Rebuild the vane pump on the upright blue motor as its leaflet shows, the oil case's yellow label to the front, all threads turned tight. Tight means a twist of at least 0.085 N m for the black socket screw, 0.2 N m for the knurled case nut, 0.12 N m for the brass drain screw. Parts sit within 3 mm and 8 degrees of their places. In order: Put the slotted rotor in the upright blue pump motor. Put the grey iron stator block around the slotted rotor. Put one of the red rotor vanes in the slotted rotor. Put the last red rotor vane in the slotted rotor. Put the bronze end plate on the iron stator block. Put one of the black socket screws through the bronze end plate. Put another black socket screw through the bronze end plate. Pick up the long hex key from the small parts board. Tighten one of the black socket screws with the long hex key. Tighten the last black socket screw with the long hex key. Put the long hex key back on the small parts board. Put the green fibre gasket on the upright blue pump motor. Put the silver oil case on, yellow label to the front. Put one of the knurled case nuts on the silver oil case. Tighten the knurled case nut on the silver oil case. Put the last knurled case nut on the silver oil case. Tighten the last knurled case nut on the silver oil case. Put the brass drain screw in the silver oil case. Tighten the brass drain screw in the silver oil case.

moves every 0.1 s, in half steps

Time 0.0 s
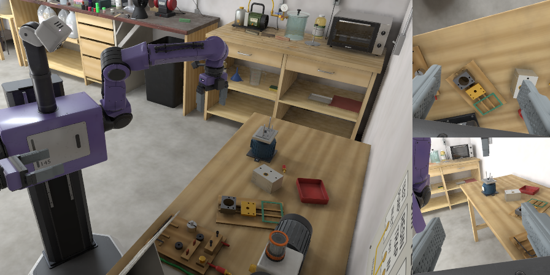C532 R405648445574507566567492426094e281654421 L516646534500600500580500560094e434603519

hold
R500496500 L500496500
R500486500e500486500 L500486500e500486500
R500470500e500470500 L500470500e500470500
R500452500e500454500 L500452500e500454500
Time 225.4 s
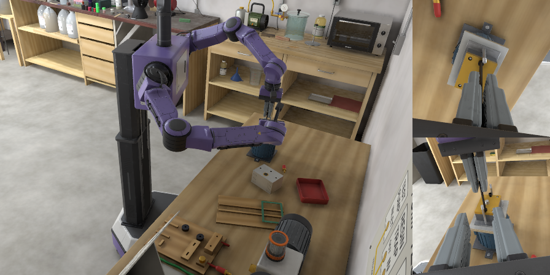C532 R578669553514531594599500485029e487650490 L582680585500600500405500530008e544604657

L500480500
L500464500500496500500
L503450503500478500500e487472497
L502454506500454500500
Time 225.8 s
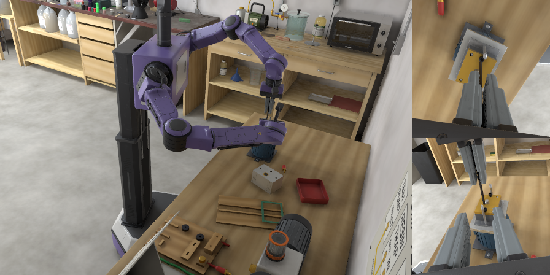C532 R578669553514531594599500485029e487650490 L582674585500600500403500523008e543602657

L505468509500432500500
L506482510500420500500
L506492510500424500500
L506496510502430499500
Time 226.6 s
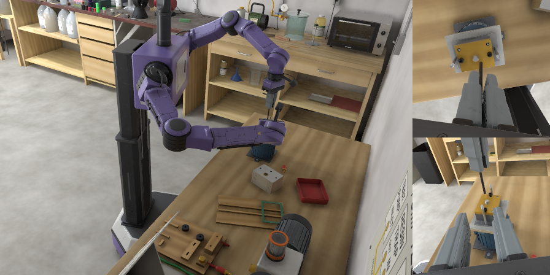C532 R578669553514531594599500485029e487650490 L584670589500600500429500429008e541598659

L507496515502394499500
L507494512500408500500
L505496509500422500500
L505496509500428500500
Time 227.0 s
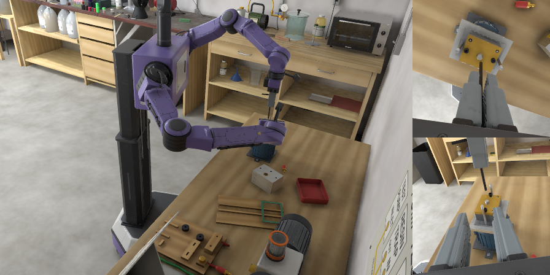C532 R578669553514531594599500485029e487650490 L586669591500600500477500403008e540596659

L505498512500416500500
L507498515502398499500
L509496516502384499500e490486498
L509494516500378500500e488484495
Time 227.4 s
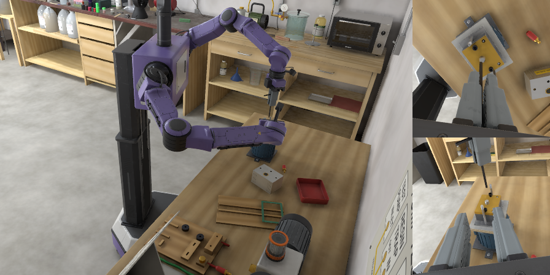C532 R578669553514531594599500485029e487650490 L587669593500600501537501407008e539595659

L509494516500376500500
L509496516500376500500
L509498514502384499500
L507502512502398499500
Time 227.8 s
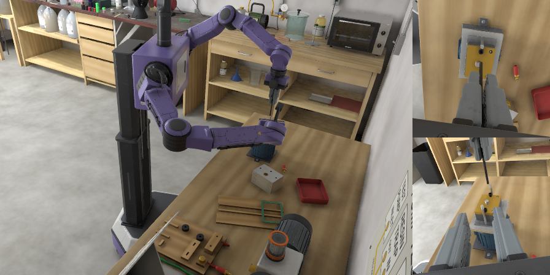C532 R578669553514531594599500485029e487650490 L589668596500600501589500455008e537592658

L505510509500426500500
L502516506500454500500
L501516504500478500500
hold
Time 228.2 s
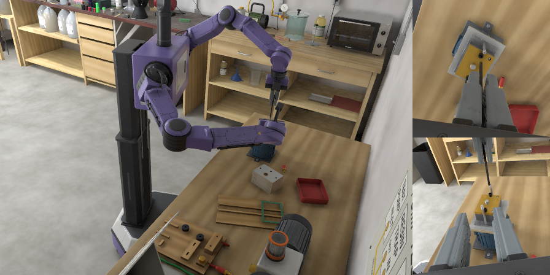C532 R578669553514531594599500485029e487650490 L589670597500600501598500481008e537592658

hold
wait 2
L498506501
L500514503
L498522504
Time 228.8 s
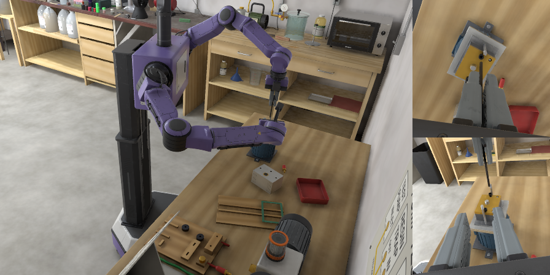C532 R578669553514531594599500485029e487650490 L589671597500600501598500482008e537592658

L500524503
L500522500
L500518500
L500514500
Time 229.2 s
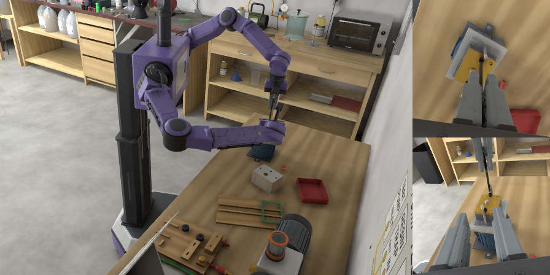C532 R578669553514531594599500485029e487650490 L589675597500600501598501482008e538594658

L500512500
L501512502
L498510501
hold
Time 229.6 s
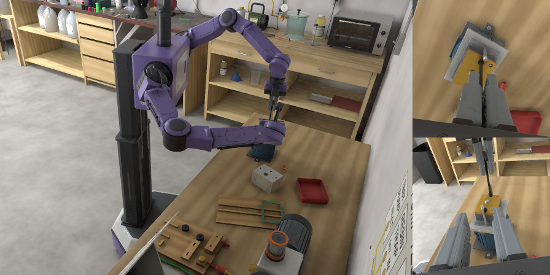C532 R578669553514531594599500485029e487650490 L589678597500600501598500482008e539595658

L500502500
hold
hold
hold
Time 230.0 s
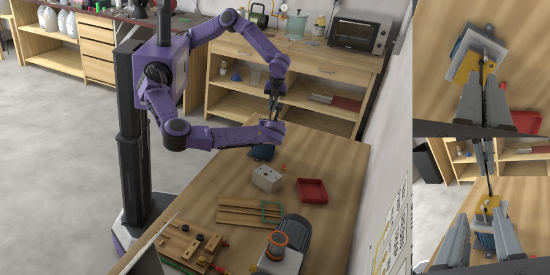C532 R578669553514531594599500485029e487650490 L589678597500600501598500482008e539595658

L500502500500532500500e500498500
L500502500500564500500
L500502500500602500500
L500500500498622501500
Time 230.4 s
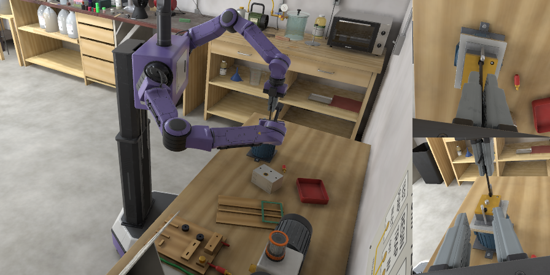C532 R578669553514531594599500485029e487650490 L589678597500600501583500445008e539595658

L500500500498636501500
L500500500498640501500
L500500500500640500500e507510512
L500500500500640500500
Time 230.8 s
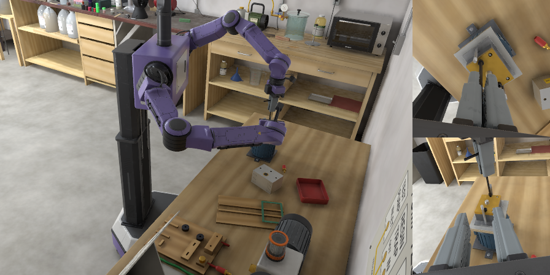C532 R578669553514531594599500485029e487650490 L589678597500600501525501403008e542598661

L500500500500640500500
L500500500498640501500
L500500500498640501500
L500500500498640501500e506508508
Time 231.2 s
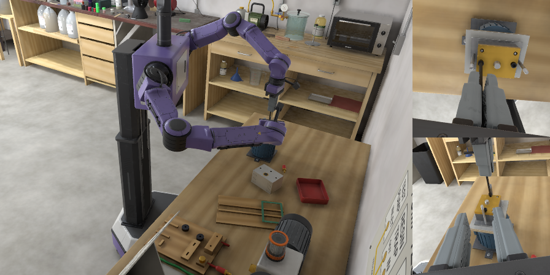C532 R578669553514531594599500485029e487650490 L589678597500600501444500417008e543600663

L500500500500642500500
L500500500500642500500
L500500500500642500500
L500500500498640501500
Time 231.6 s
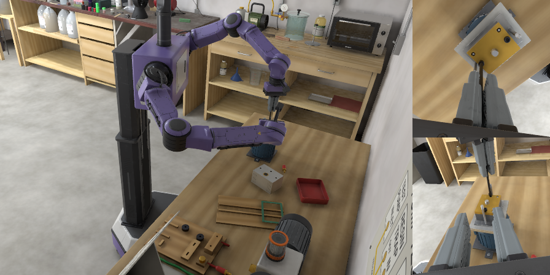C532 R578669553514531594599500485029e487650490 L589678597500600501400500498008e544601665

L500500500498640501500
L500500500498640501500
L500500500500640500500e503506503
L500500500500640500500
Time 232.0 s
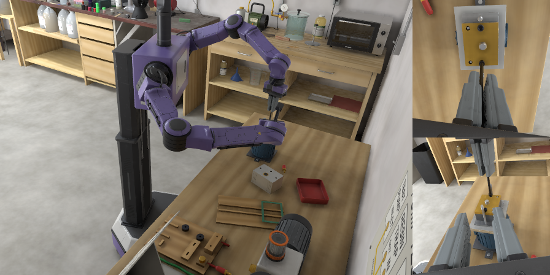C532 R578669553514531594599500485029e487650490 L589679597500600500432500573008e546603666

L500500500500642500500
L500500500501638502500
L500500500501624502500
L500498500500602500500
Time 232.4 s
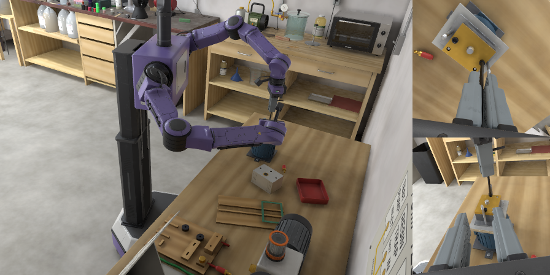C532 R578669553514531594599500485029e487650490 L589679597500600501505499600008e546605666

L498492501500556500500
L498486501500506500500
L500478500500456500500e492484496
L499476498500424500500
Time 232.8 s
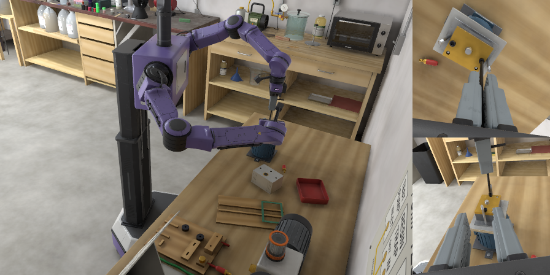C532 R578669553514531594599500485029e487650490 L589676597500600500506500600008e546604667

L499474498500396500500
L500474500500376500500
L501474502500364500500
L501474502502360499500
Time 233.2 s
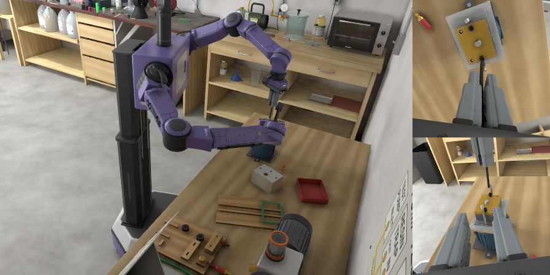C532 R578669553514531594599500485029e487650490 L589672597499600500438499578008e545601666

L500480500502360499500e488480492
L499490498500360497500e488482492
L500498500500358497500e491486492
L500500500499358498500
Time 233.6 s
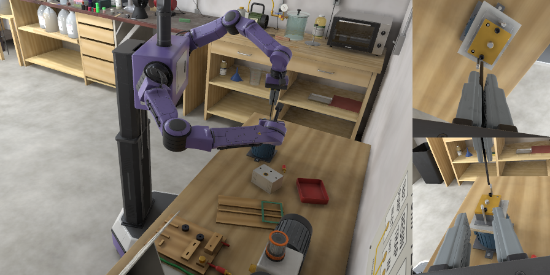C532 R578669553514531594599500485029e487650490 L589670597500600501400500505008e543598665

L500500503500358500500
L498500501500360500500
L500498500500360500500e491488489
L500498500500358497500
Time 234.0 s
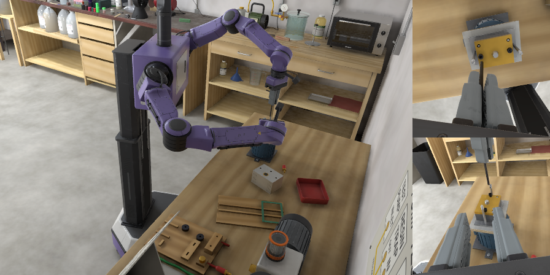C532 R578669553514531594599500485029e487650490 L589670597500600500430500428008e542597664

L500498500500358497500
L498500501502358499500
L500500500500360500500
L501500502500358500500e488488486
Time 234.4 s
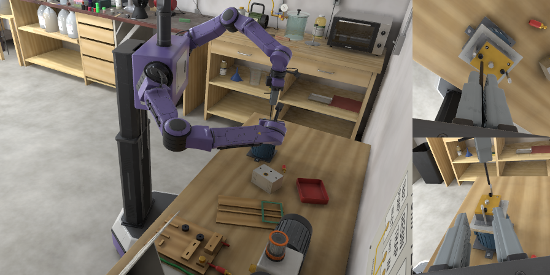C532 R578669553514531594599500485029e487650490 L589670597500600501508501400008e540595662

L500500500500358500500
L498498501500358500500
L497498500500360500500e484484484
L498500501502360499500
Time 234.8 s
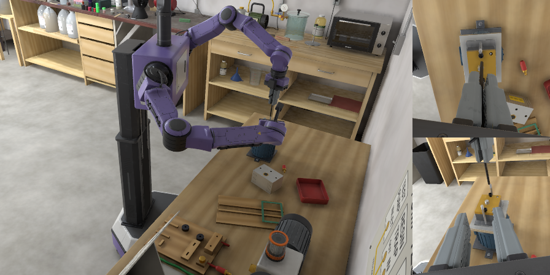C532 R578669553514531594599500485029e487650490 L589670597500600500574500432008e538593660

L500502500502358499500
L500504500502362499500
L500506500500374500500
L500506500499396498500
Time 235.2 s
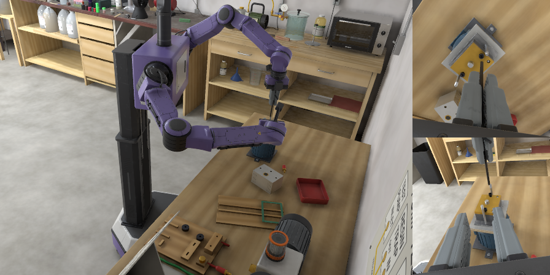C532 R578669553514531594599500485029e487650490 L589671597500600501599500516008e535591656

L498506501499434498500
L498502501500468500500
hold
hold
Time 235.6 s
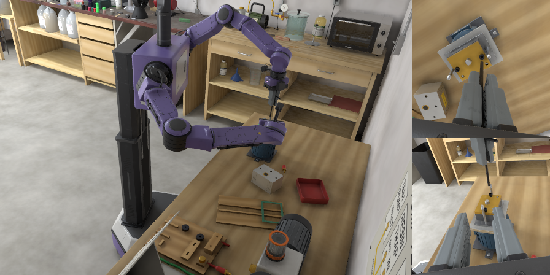C532 R578669553514531594599500485029e487650490 L589671597500600500593500537008e535590655

hold
L500508500500496500500e496500495
L498514501500494500500e498500494
L500520503500494500500
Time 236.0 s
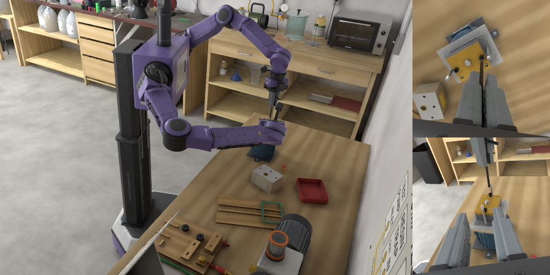C532 R578669553514531594599500485029e487650490 L589672597500600501592500539008e534590655

L498522501
L500522500
L500520500
L500516500
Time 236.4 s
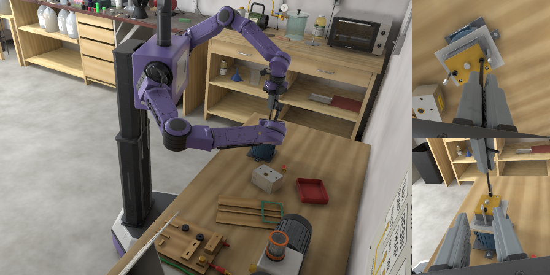C532 R578669553514531594599500485029e487650490 L589676597499600500592500540008e535591654

L500512500
L500510500
L500510500
hold
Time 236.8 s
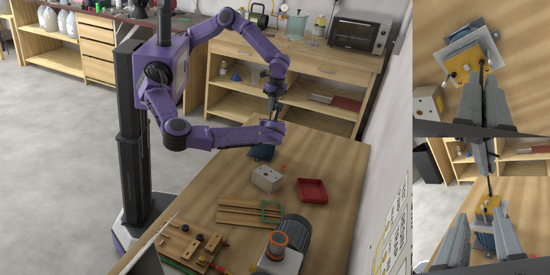C532 R578669553514531594599500485029e487650490 L589678597500600500592500540008e536592654

hold
hold
hold
L500500503500530500500
L500500503500564500500
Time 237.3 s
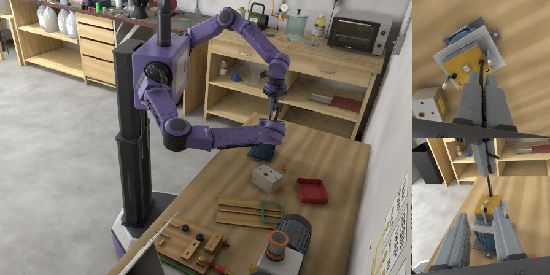C532 R578669553514531594599500485029e487650490 L589679597500600500595500532008e536593654

L500500503500604500500
L501500502500626500500
L501500502500638500500e514514520
L501500502498642501500
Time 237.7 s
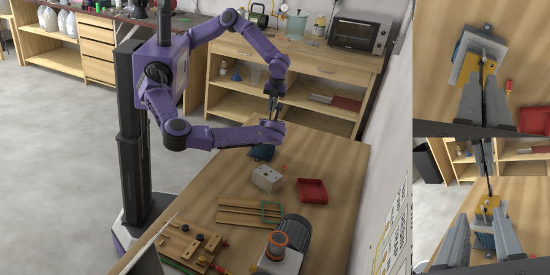C532 R578669553514531594599500485029e487650490 L589679597500600501595500469008e539595658

L500500500500644500500
L500500500500644500500
L500500500500644500500e512512511
L500500500498644501500
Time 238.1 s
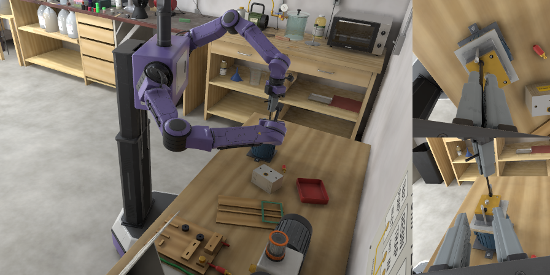C532 R578669553514531594599500485029e487650490 L589679597500600501528501404008e541597661

L500500500498644501500
L500500500498644501500
L500500500500644500500
L500500500500644500500e507508505
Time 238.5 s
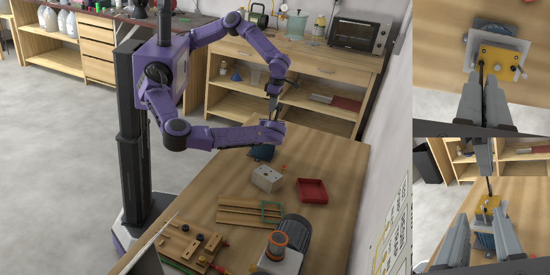C532 R578669553514531594599500485029e487650490 L589679597500600500445500417008e543600663

L500500500500644500500
L500500500500644500500
L500500500500644500500
L500500500498644501500
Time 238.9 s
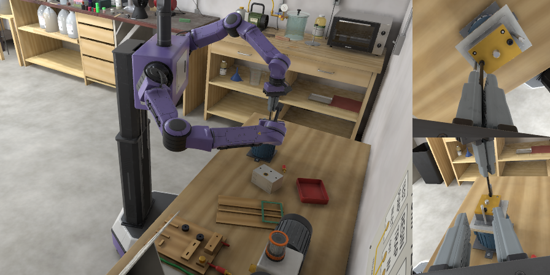C532 R578669553514531594599500485029e487650490 L589679597500600501401500488008e544601664

L500500500498644501500
L500500500498644501500e505508506
L500500500500644500500
L498500501500644500500
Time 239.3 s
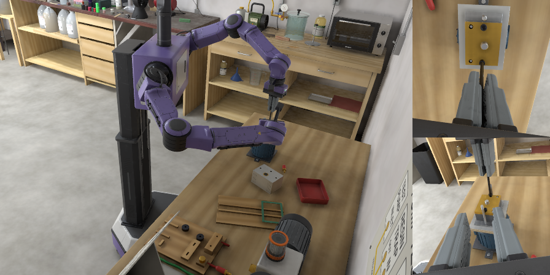C532 R578669553514531594599500485029e487650490 L589679597500600500420500560008e545603666

L498500501501644502500
L498500501501640502500
L501500502501626502500
L500500500500604500500
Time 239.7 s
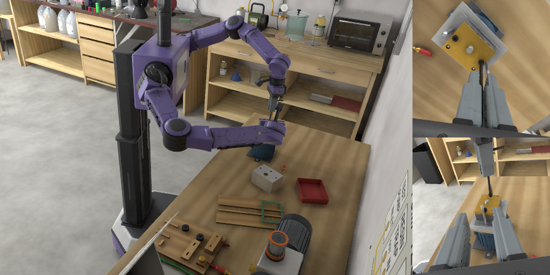C532 R578669553514531594599500485029e487650490 L589679597500600500499500600008e546605667

L500494500500556500500
L500486500500508500500
L500478500500458500500e492484496
L500474500500424500500e489480493
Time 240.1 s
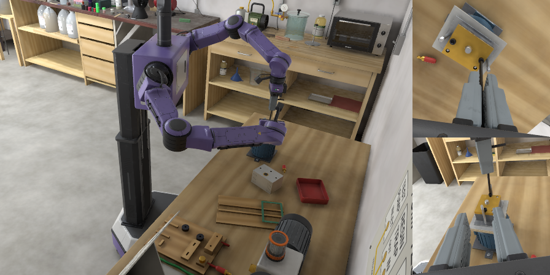C532 R578669553514531594599500485029e487650490 L589677597500600500507500600008e546604667

L500474500500394500500
L500472500500374500500
L500472500502364499500
L500474500502360499500
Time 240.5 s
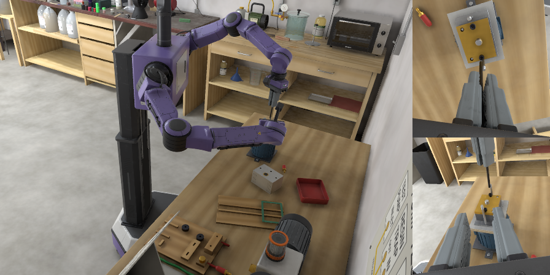C532 R578669553514531594599500485029e487650490 L589672597499600501433499575008e544601666

L500482500500360497500
L500492500499360498500e491484495
L498498501499360498500
L498498501500360500500
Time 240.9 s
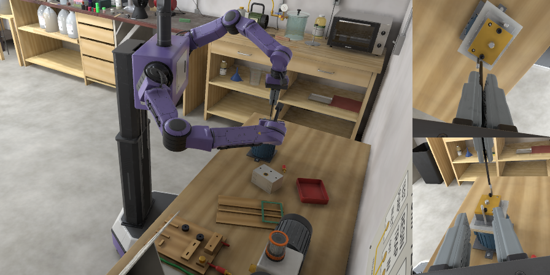C532 R578669553514531594599500485029e487650490 L589670597500600500400500500008e543598665

L498500501500358500500
L500498500500358500500
L501500502502358499500
L500500500502360499500e490486488
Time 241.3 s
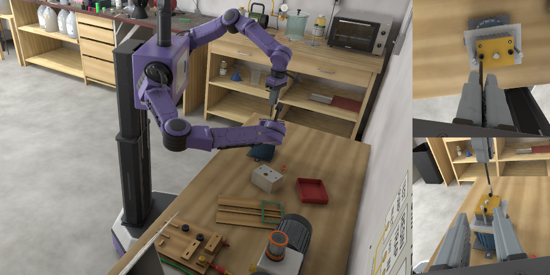C532 R578669553514531594599500485029e487650490 L589670597500600500434500425008e542597664

L498500501502360499500
L498500501502358499500
L498498501499358498500
L500500500500358500500e486486486
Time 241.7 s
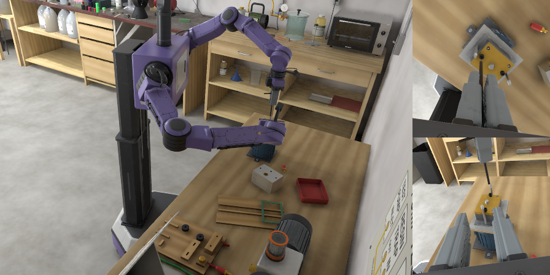C532 R578669553514531594599500485029e487650490 L589670597500600501503501400008e540595662

L500500500500358500500
L500498500500358500500
L499498498502358499500
L500500500502360499500
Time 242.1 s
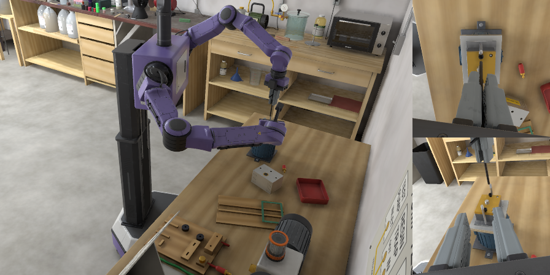C532 R578669553514531594599500485029e487650490 L589670597500600500584500445008e538592659

L500502500500360500500e482488479
L498506501500362500500
L500506500500374500500
L499506498500396500500
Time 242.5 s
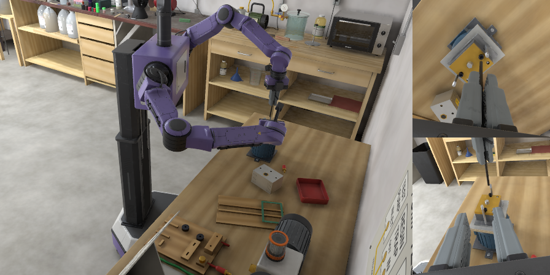C532 R578669553514531594599500485029e487650490 L589671597499600500598500522008e535590656

L500502500500434500500
hold
hold
L500500500500498500500
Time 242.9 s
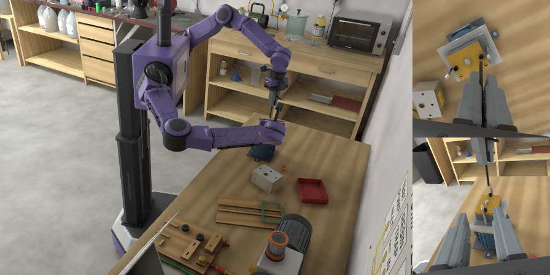C532 R578669553514531594599500485029e487650490 L589671597499600500591500541008e534590654

L500500500
hold
hold
L498506501500496500500
L498514501500494500500
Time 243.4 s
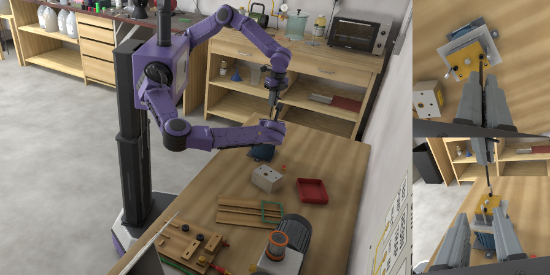C532 R578669553514531594599500485029e487650490 L589672597500600500590500543008e534590654

L498522501500494500500
L500524500
L500522500
L500518500
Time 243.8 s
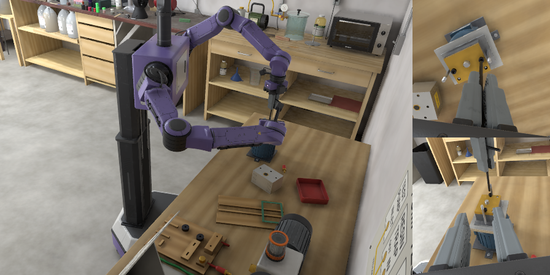C532 R578669553514531594599500485029e487650490 L589676597499600500589500545008e535591654

L500516500
L500512500
L500512500
L500508500
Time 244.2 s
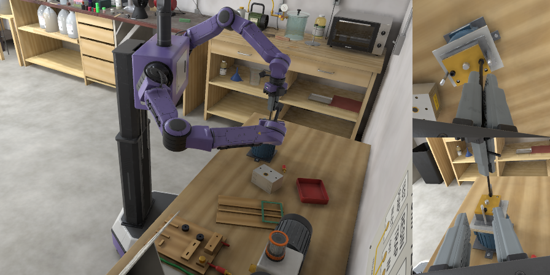C532 R578669553514531594599500485029e487650490 L589678597500600500589500545008e536592654

L498506501
hold
hold
L500500500
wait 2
